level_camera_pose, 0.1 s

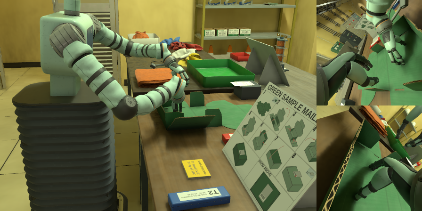R 87 551 1331, 1 100 1, 24 -1 97, 79, tips 12 -7 104, 18 85 105, 4 85 104. L 116 435 1447, 28 96 -7, -61 24 75, 31, tips 13 -18 104, 18 -61 105, 4 -61 105. Base. Camera 564, 0 35 94, 100 0 0
R522638583501600501524499597079t500500500i500500500m500500500 L529609612528596493439524575031t500500500i500500500m500500500 B500500500

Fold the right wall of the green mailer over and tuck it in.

R522639583500600500524500597079m500500502 L536610614532595497452519586030
